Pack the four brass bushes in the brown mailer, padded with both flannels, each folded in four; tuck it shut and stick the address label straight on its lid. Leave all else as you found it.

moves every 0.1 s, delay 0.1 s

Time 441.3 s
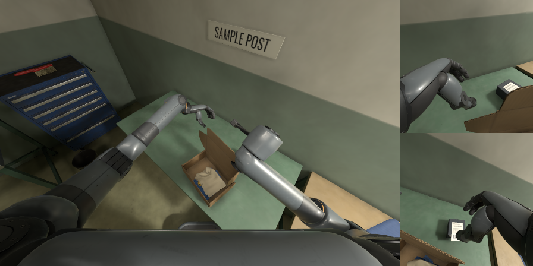C552 R554618329489597521579495562055t517511623i527583625m506583624r484583621e599613248 L513641378551582474435517426055t516489623i527417625m506417624r484417621e435599292 E500552

R476494508501501497500e443527508 L498518505499499498500
R468496512500501496500e429526506 L499523505
R461498515500500496500e437515510 L499529505
R461501516500500497500e454505513 L500530503
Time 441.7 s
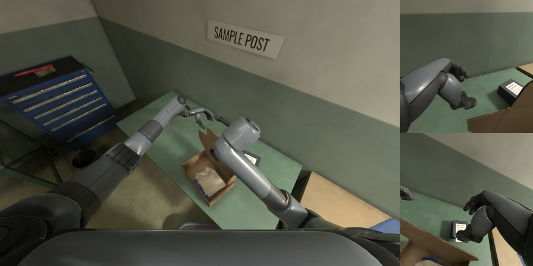C552 R542616334494598521579492561055t517511623i527583625m506583624r484583621e577622255 L512649381554580473437518425055t516489623i527417625m506417624r484417621e441597296 E500552

R466503515501500498500e467500514 L501524499
R470505512501500498500e475498512 L502511498
R472505509501500498500e476498509
R472505509
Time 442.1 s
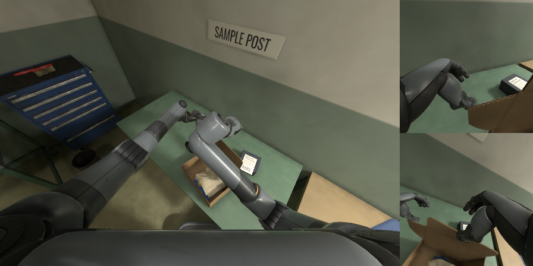C552 R527618340499598521578488561055t517511623i527583625m506583624r484583621e560622260 L512659381554580473437517425055t516489623i527417625m506417624r484417621e447595297 E500552

R477504508
R489502505500500500500
hold
R502500500
